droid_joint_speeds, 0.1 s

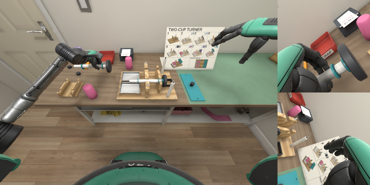R joints 20 59 22 120 81 -81 -27, 470 -348 313, 41 -6 -91, 68 69 26, 96, tips 15 -12 123, 21 106 124, 4 106 125, -13 107 122, -28 104 102. L joints 41 46 -30 106 29 -68 36, 605 248 151, 26 0 -97, -97 0 -26, 15, tips 15 -32 124, 23 -62 125, 6 -62 125, -10 -43 56, -22 -42 51. Torso joints 268. Base. Head 0 46. Camera 123 0 495, 62 0 -78, 0 -100 0

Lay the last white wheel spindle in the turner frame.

[0.00, 0.00, 0.00, 0.00, 0.00, 0.00, 0.00, 0.00, 0.000, 0.000, 0.000, 0.000, 0.000, 0.000, 0.000, 0.000, 0.000, 0.000, 0.000, 0.000, 0.000, 0.000, 0.000, 0.36, -0.54, -0.36, -0.09, -0.39, -0.38, 0.24, 0.99, 0.000, 0.000, 0.000, 0.000, 0.000, 0.000, 0.000, 0.000, 0.000, 0.000, 0.000, 0.000, 0.000, 0.000, 0.000, 0.000, 0.000, 0.000, 0.00, 0.00, 0.00]
